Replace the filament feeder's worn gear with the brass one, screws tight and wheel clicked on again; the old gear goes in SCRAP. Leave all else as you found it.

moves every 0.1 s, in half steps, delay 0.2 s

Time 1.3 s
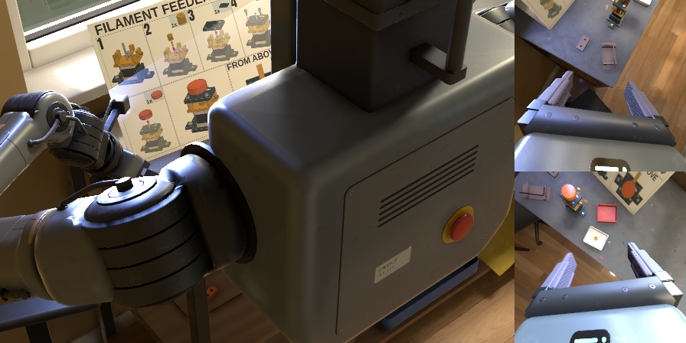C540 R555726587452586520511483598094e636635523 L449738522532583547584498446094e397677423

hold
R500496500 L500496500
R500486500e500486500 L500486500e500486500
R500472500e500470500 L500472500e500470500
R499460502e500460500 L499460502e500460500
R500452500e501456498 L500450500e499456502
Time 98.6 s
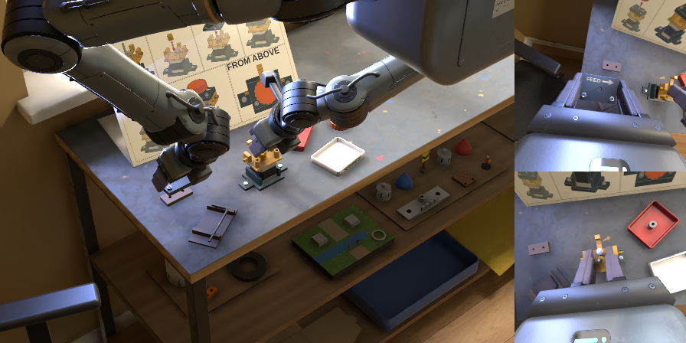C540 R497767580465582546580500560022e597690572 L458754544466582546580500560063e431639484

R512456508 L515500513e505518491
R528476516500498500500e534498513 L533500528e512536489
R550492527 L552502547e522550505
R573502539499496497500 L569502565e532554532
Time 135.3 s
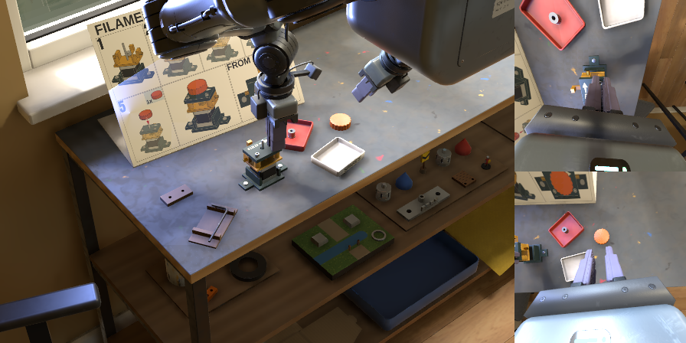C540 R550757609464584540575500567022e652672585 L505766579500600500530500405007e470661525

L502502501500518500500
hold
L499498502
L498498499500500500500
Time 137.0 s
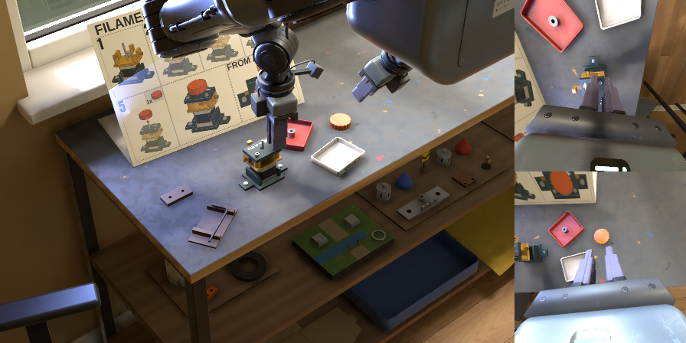C540 R550756609464584540575500567022e652672585 L505764579500600500546500411013e469662524

L498486499500386500500
L495490496500388500500
L494494494499388502500
L492498493499388502500
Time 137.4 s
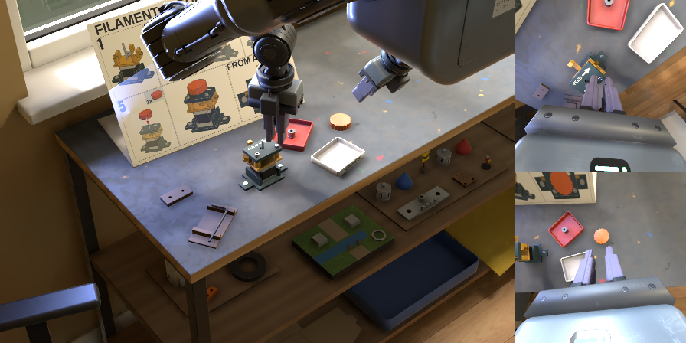C540 R550756609464584540575500567022e652672585 L505761579500600500598500478013e470667519

L488500492500388500500e513532468
L483500488500388500500
L482500484500388500500
L480500485500388500500
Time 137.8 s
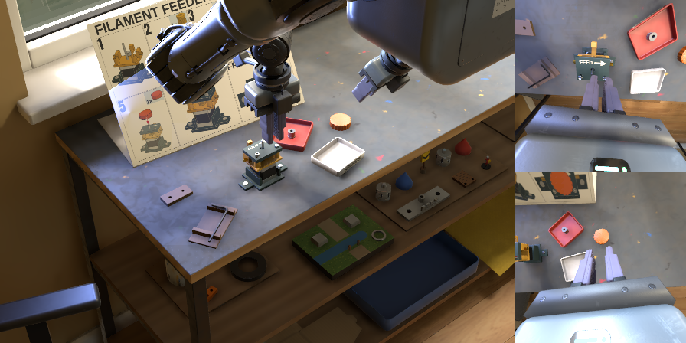C540 R550756609464584540575500567022e652672585 L503760578500600500580500560013e472674513

L480502485500388500500
L483500488500386500500
L485500489500386500500
L488502492500388500500e534528475
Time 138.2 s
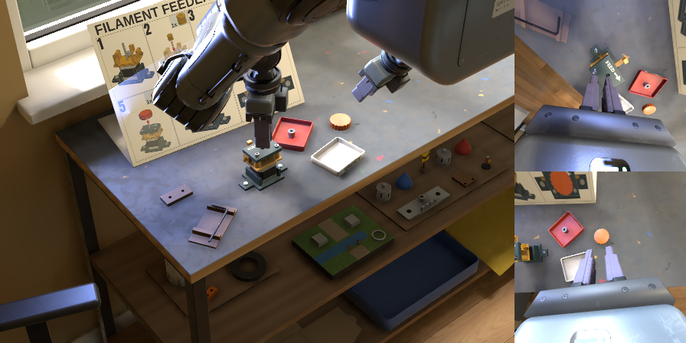C540 R550756609464584540575500567022e652672585 L499760574500600500507500600013e474680505

L494506494500388500500
L497510495500388500500
L496512499500388500500
L498512499500388500500
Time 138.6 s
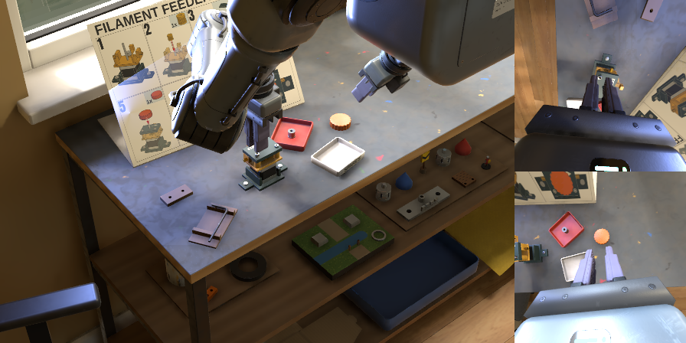C540 R550756609464584540575500567022e652672585 L496760572500600500428500570013e481686499

L500512500500388500500
L502510501500390500500
L500508500499390502500
L500506500499388502500
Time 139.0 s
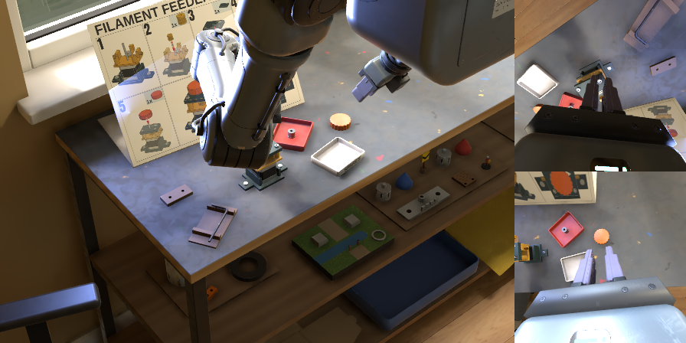C540 R550756609464584540575500567022e652672585 L495763572500600500401500490013e491691494

L500504500502388501500
L500502500502388501500
L499500502502390501500
L501500503502390501500
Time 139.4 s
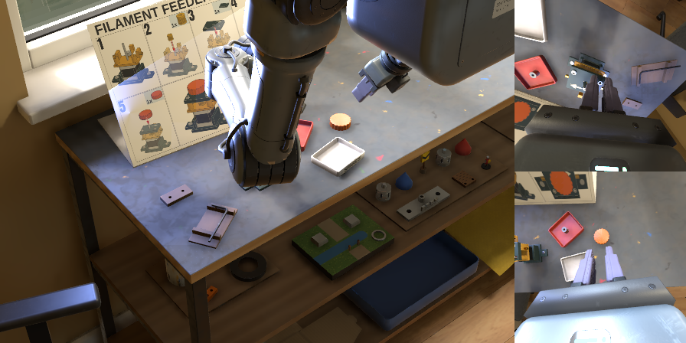C540 R550756609464584540575500567022e652672585 L496765572500600500443500418013e500694488

L500502500499394502487
L500502500499424502500
L500500500502460501500
L500500500502484501500
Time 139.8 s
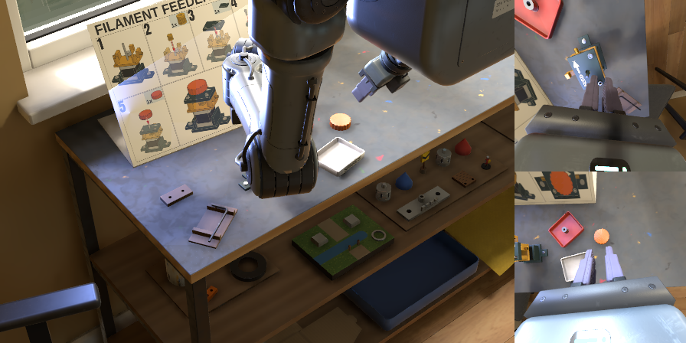C540 R550756609464584540575500567022e652672585 L496765572500600500524500403013e506695484

hold
L499500502500500500500
hold
hold
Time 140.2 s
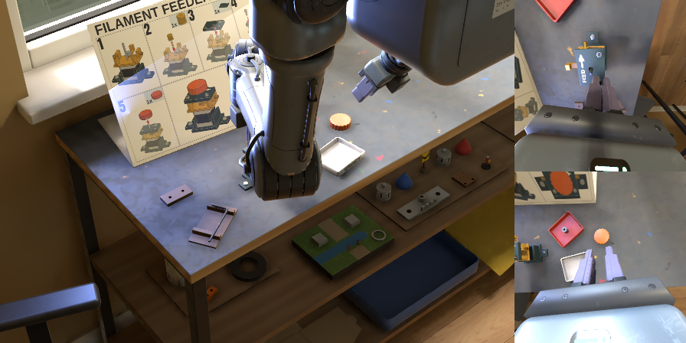C540 R550756609464584540575500567022e652672585 L496765572500600500542500409006e506695484

hold
L499500502500524500500
L499500502500552500500
L499500502500580500500e478496509
L499500502500602500500
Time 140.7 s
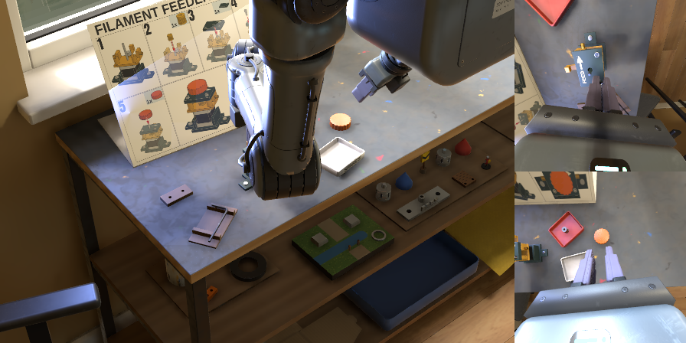C540 R550757609464584540575500567022e652672585 L496765572500600500530500405006e506695484

L500500500500612500500
L500500500502614501500
L500500500502614501500e461490523
L500500500499614502500
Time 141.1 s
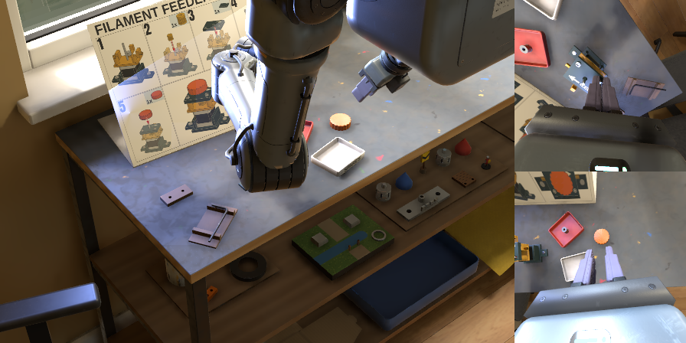C540 R550756609464584540575500567022e652672585 L496765572500600500455500410006e502694487

L500500500499614502500
L500500500500614500500
L500500500500614500500
L500500500500614500500
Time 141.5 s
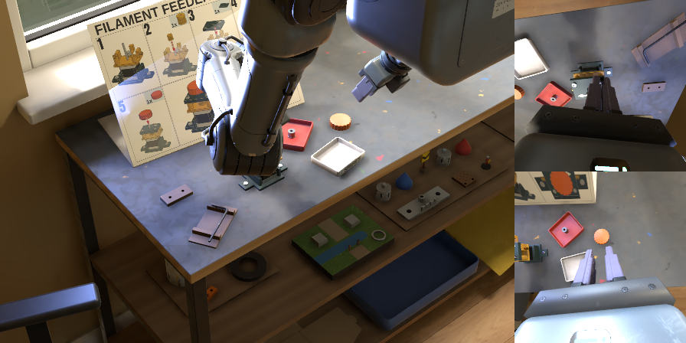C540 R550756609464584540575500567022e652672585 L496765572500600500403500476006e493692492

L498500499500614500500
L498500499500614500500
L498500499502614501500
L498500499502614501500
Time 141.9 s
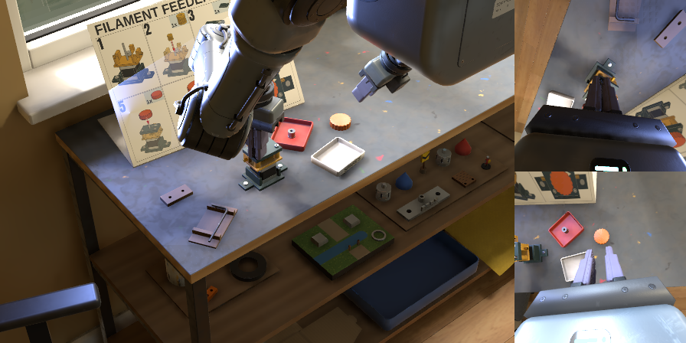C540 R550756609464584540575500567022e652672585 L496765572501600500418501558006e482687498

L498500499499614502500
L498500499499614502500
L497500501502614501500
L497502501502614501500
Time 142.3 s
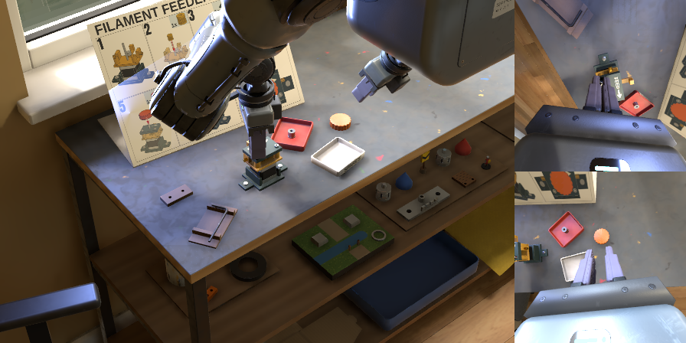C540 R550757609464584540575500567022e652672585 L496765572500600500491500600006e473680502

L497502501499614502500
L497502501499614502500
L497502501502614501500
L497502501502614501500
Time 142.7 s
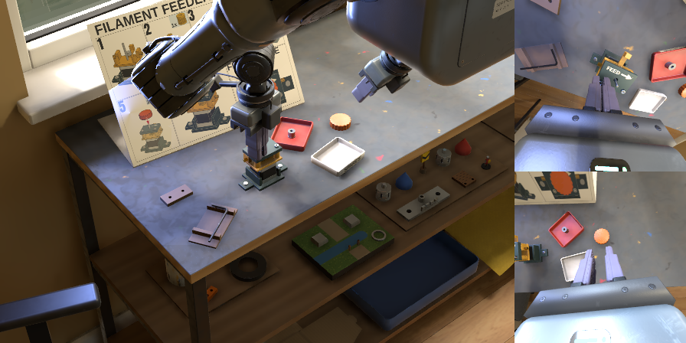C540 R550757609464584540575500567022e652672585 L496765572500600499570500571006e467674507

L499502502502612501500
L499502502500612500500
L499502502500614500500
L499502502502614501500
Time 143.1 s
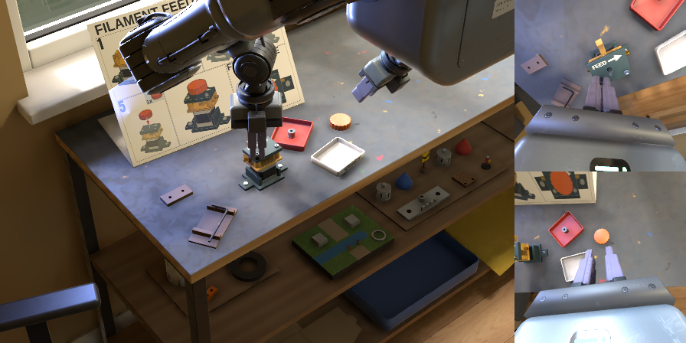C540 R550757609464584540575500567022e652672585 L496765572500600500600500493006e463667512

L499502502500614500500
L499502502500614500500
L499502502500614500500
L499502502500608500510
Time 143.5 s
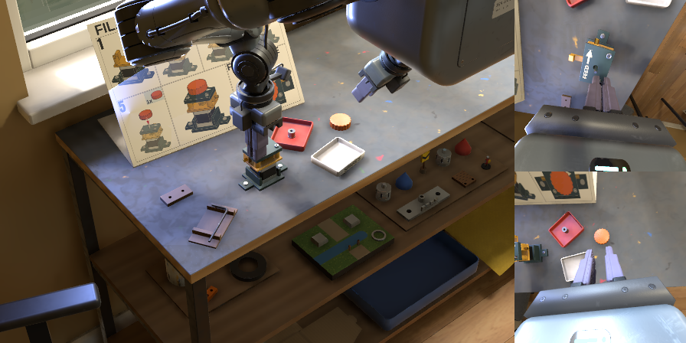C540 R550757609464584540575500567022e652672585 L496765572500600499559500419006e460660518

L500502500500578500507
L500502500500544500500
L500502500500520500500
hold
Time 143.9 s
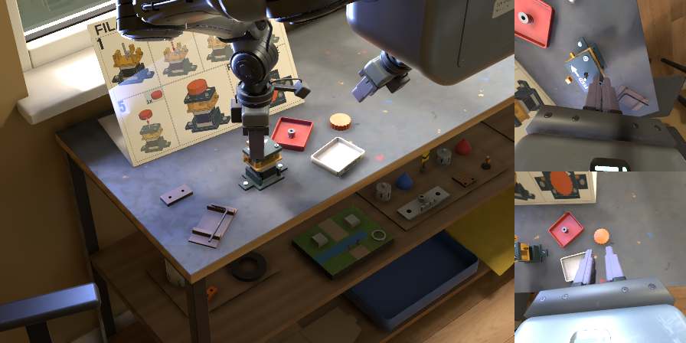C540 R550757609464584540575500567022e652672585 L496765572500600500496500400006e460654523

hold
hold
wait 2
L500500500500476500500
L500500500500448500500
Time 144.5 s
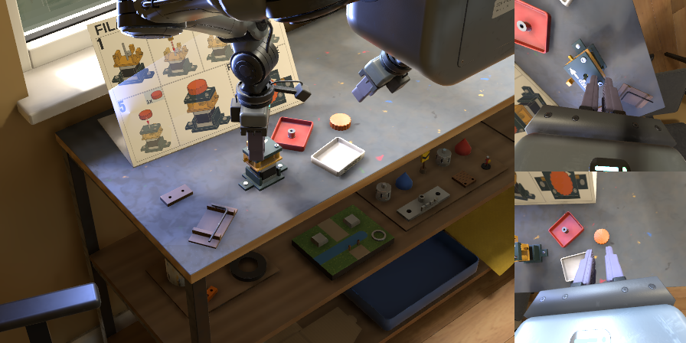C540 R550756609464584540575500567022e652672585 L496765572500600500491500400013e460653524

L500500500500420500500
L500500500500398500500
L500500500500390500500e504538468
L500500500500388500500
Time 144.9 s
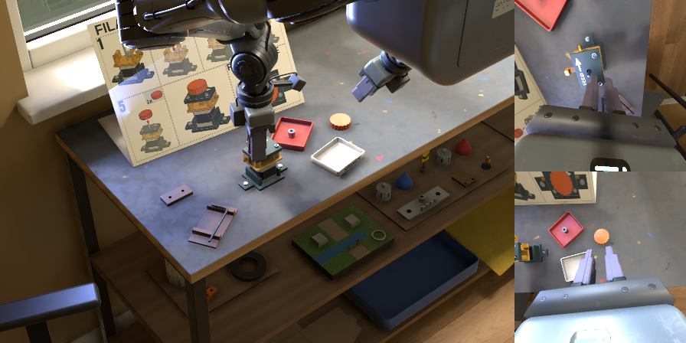C540 R550756609464584540575500567022e652672585 L496765572500600500537500407013e460656521

L500500500500388500500
L500500500499388502500
L500502500499388502500
L502502501500388500500
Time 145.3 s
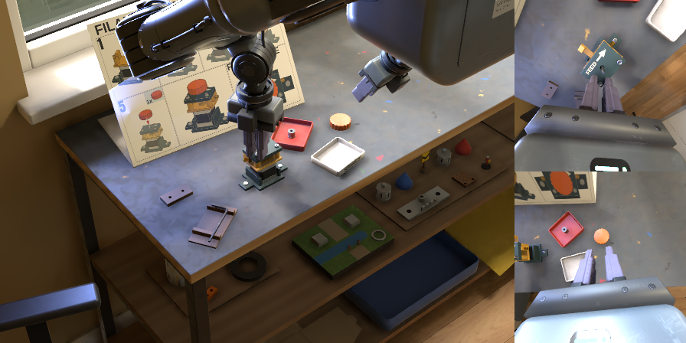C540 R550756609464584540575500567022e652672585 L496765572500600500594500467013e461664515

L500500500500388500500
L498500499500388500500
L500500500500386500500
L500500500499388502500
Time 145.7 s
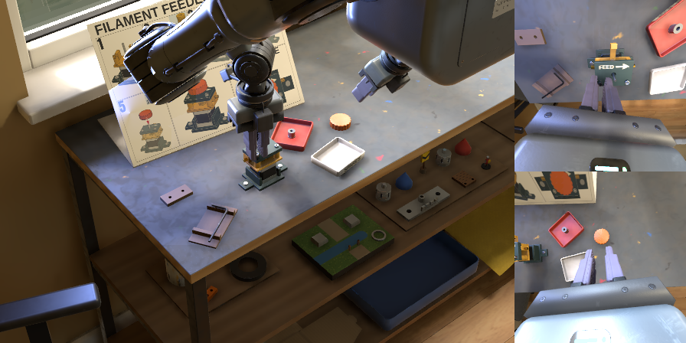C540 R550756609464584540575500567022e652672585 L496765572500600500586500551013e464670510

L502500501499388502500
L502500501500388500500
L500502500500388500500e532532475
L500502500500388500500
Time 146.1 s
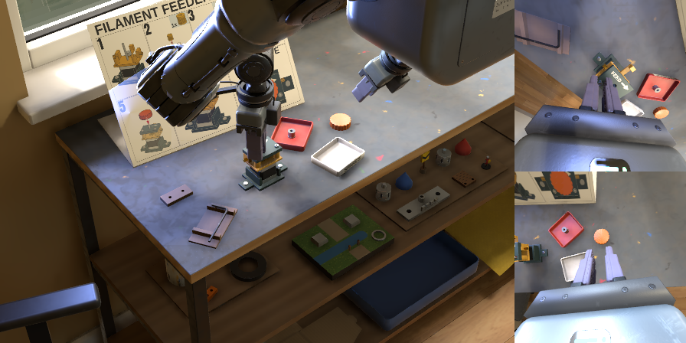C540 R550756609464584540575500567022e652672585 L496765572500600500517500599013e469676506

L501500498500388500500
L500500500499388502500
L500500500499388502500
L502500501500388500500
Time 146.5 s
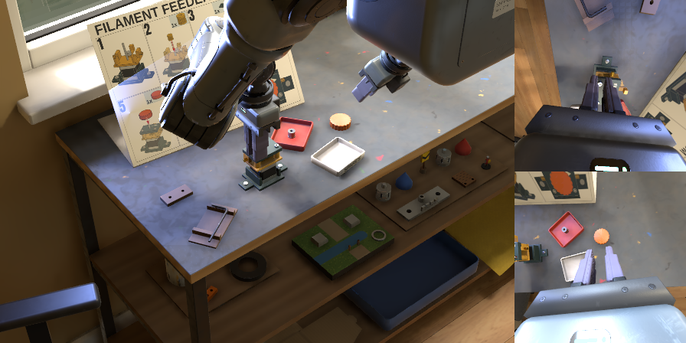C540 R550756609464584540575500567022e652672585 L495765572500600500436500577013e476683500

L500500500500388500500
L500500500502388501500
L500500500502388501500
L500500500500388500500
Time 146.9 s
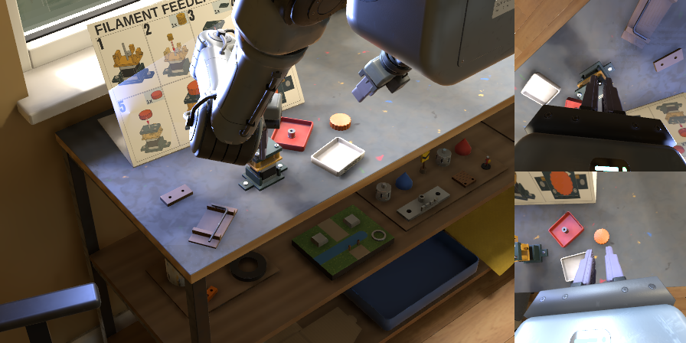C540 R550756609464584540575500567022e652672585 L496765572500600500400500501013e486689496

L499500502499388502500
L500500500499388502500
L502500501500388500500
L500500500502390501500
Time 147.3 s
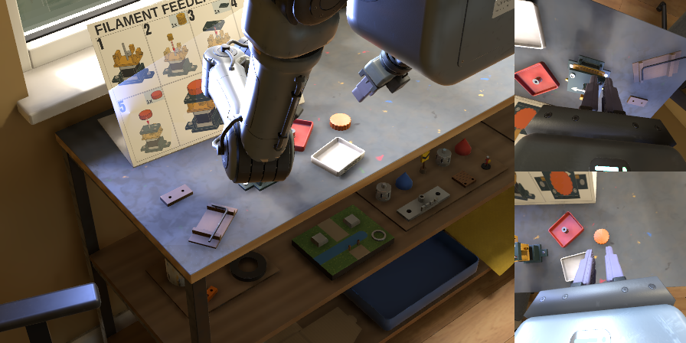C540 R550756609464584540575500567022e652672585 L496765572500600500434500425013e497693490

L499500502501390503500
L500500500501396503487
L502500501502424501500
L500500500500458500500
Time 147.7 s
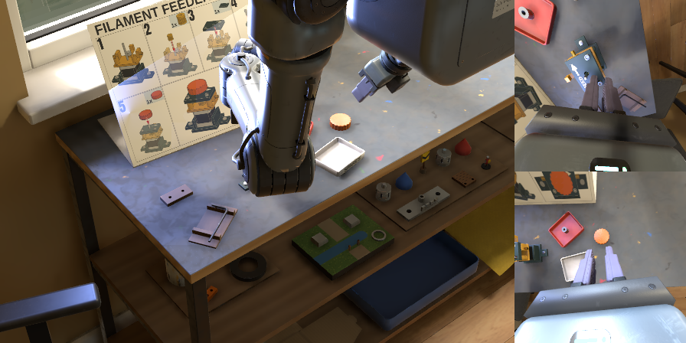C540 R550756609464584540575500567022e652672585 L496765572500600500514500401013e504695485

L497500501500482500500
hold
hold
hold
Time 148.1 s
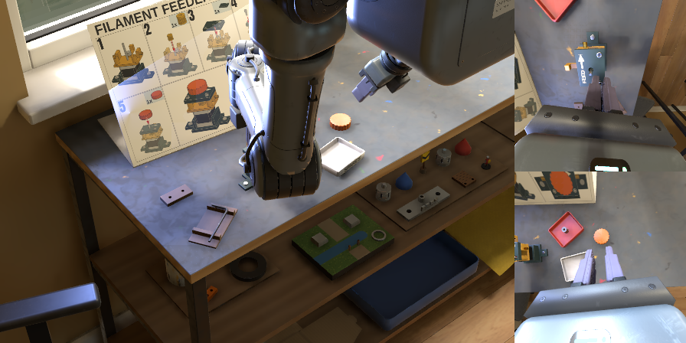C540 R550756609464584540575500567022e652672585 L496765572500600500542500409007e506695484

hold
L499500502499524502500
L499500502499552502500
L499500502500580500500e480496510
L499500502500602500500
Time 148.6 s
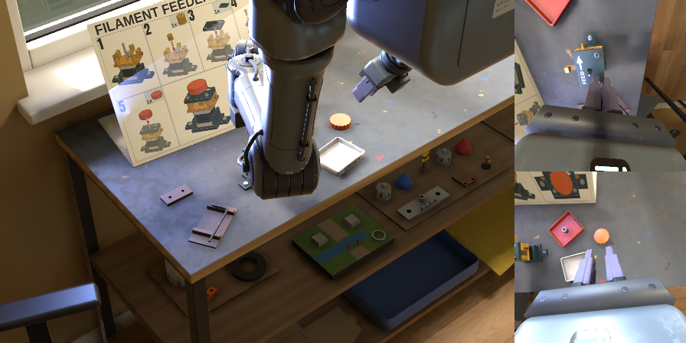C540 R550757609464584540575500567022e652672585 L496765572500600500530500405007e506695484

L499500502500612500500
L500500500500614500500
L500500500500614500500e461490523
L500500500500614500500
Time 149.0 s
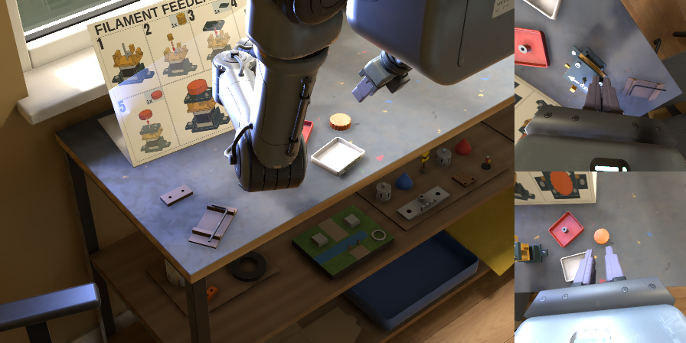C540 R550756609464584540575500567022e652672585 L496765572500600500456500410007e501694487

L500500500500614500500
L500500500502614501500
L500500500502614501500
L500500500500614500500
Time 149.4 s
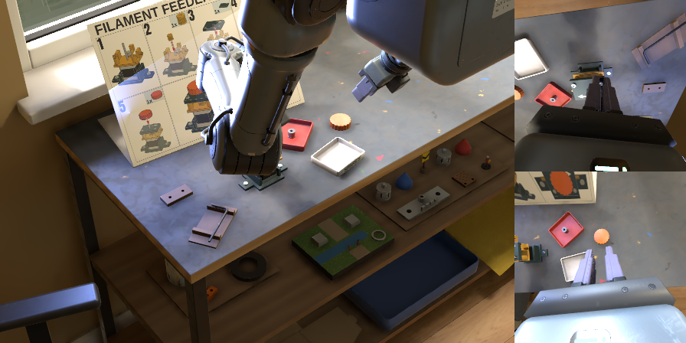C540 R550756609464584540575500567022e652672585 L496765572500600500403500475007e493692492

L498500499499616502500
L498500499499616502500
L498500499500614500500
L498500499500614500500
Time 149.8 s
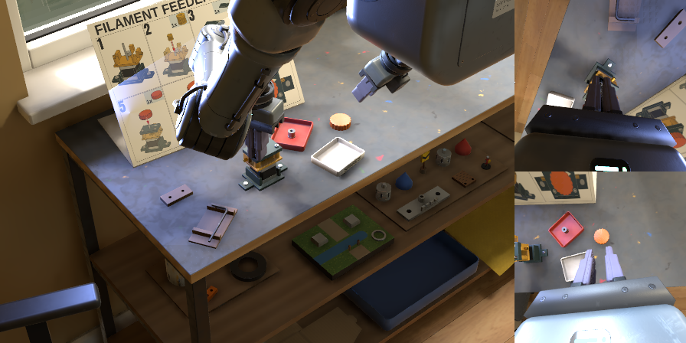C540 R550756609464584540575500567022e652672585 L496765572500600500419500558007e481686498

L498500499499614502500
L498500499501614503500
L497500501502612501500
L497500501500614500500
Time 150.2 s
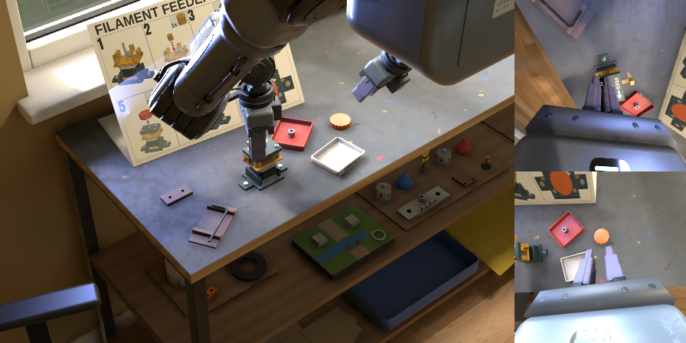C540 R550757609464584540575500567022e652672585 L496766572500600500492500600007e473680503

L497500501500614500500
L497500501502614501500
L497500501502614501500
L497500501502614501500
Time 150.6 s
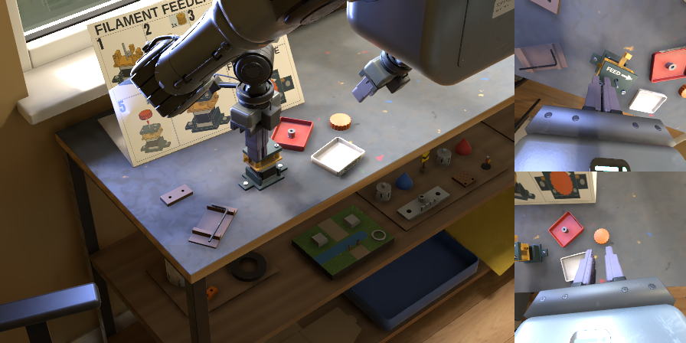C540 R550757609464584540575500567022e652672585 L496766572501600500570500571007e467674507

L497500501501614503500
L499500502499612502500
L499498502500612500500
L499498502500614500500
